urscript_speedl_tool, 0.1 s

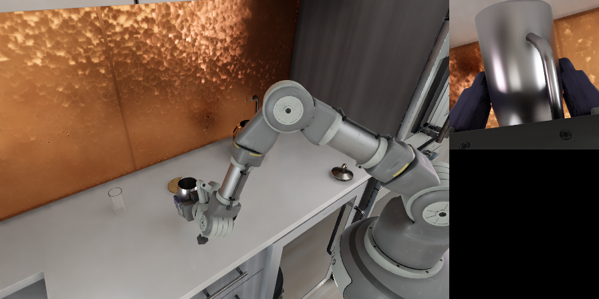R -115 620 642, -43 38 82, -89 -5 -45, 73. Camera 751, 0 56 83, 100 0 0

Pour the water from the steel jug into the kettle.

speedl(in_tool([-0.123, -0.147, 0.135, 0.06, -0.01, 0.14]), a=5)
rq_move(85)
